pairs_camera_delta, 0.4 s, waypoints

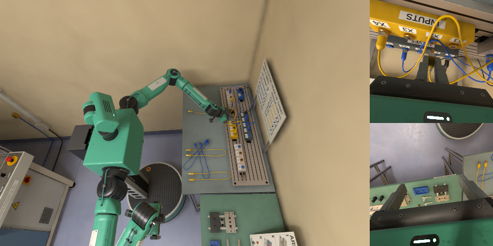R -115 440 844, 12 54 83, 0 -84 55, 110. L 360 -33 1412, 84 28 46, -3 -83 56, 13. Base. Camera 1298, -12 -55 -83

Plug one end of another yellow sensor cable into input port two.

R: position x=+0 y=+0 z=+0 | L: position x=-2 y=+3 z=+1 rotation rx=+0.3 ry=+0.5 rz=-0.3 grip=-13 | base forward=+0 left=+0 turn_left=+0.0
